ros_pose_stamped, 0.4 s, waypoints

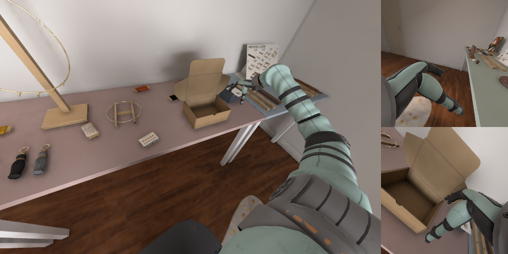R 494 -584 181, 10 8 -99, 99 -9 10, 81, tips 13 -10 103, 18 89 104, 3 90 105. L 473 645 116, 68 45 -58, 49 -87 -10, 81, tips 13 10 103, 18 -89 104, 3 -90 105. Base. Camera 175 -47 531, 52 -44 -73, -54 -83 11
right_pose: {position: {x: 0.4942, y: -0.5839, z: 0.1812}, orientation: {x: 0.737, y: 0.673, z: 0.064, w: 0.006}}
right_gripper: {position: 0.0806}
right_thumb: {thumb_x: 0.0127, thumb_y: -0.0105, thumb_z: 0.1033}
right_index: {index_x: 0.0178, index_y: 0.0891, index_z: 0.1042}
right_middle: {middle_x: 0.0034, middle_y: 0.0897, middle_z: 0.1052}
left_pose: {position: {x: 0.4727, y: 0.6446, z: 0.1156}, orientation: {x: -0.864, y: -0.205, z: -0.431, w: 0.159}}
left_gripper: {position: 0.0806}
left_thumb: {thumb_x: 0.0128, thumb_y: 0.0103, thumb_z: 0.1033}
left_index: {index_x: 0.0178, index_y: -0.0890, index_z: 0.1043}
left_middle: {middle_x: 0.0034, middle_y: -0.0895, middle_z: 0.1053}
base: {forward: 0.0000, left: 0.0000, turn_left: 0.000}

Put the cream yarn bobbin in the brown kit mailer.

right_pose: {position: {x: 0.4951, y: -0.5845, z: 0.1803}, orientation: {x: 0.737, y: 0.673, z: 0.063, w: 0.006}}
right_thumb: {thumb_x: 0.0126, thumb_y: -0.0103, thumb_z: 0.1033}
right_index: {index_x: 0.0178, index_y: 0.0890, index_z: 0.1043}
right_middle: {middle_x: 0.0034, middle_y: 0.0896, middle_z: 0.1053}
left_pose: {position: {x: 0.4737, y: 0.6441, z: 0.1154}, orientation: {x: -0.864, y: -0.205, z: -0.431, w: 0.160}}
left_thumb: {thumb_x: 0.0127, thumb_y: 0.0102, thumb_z: 0.1033}
left_middle: {middle_x: 0.0034, middle_y: -0.0894, middle_z: 0.1053}
base: {forward: 0.0411, left: -0.1189, turn_left: -0.093}
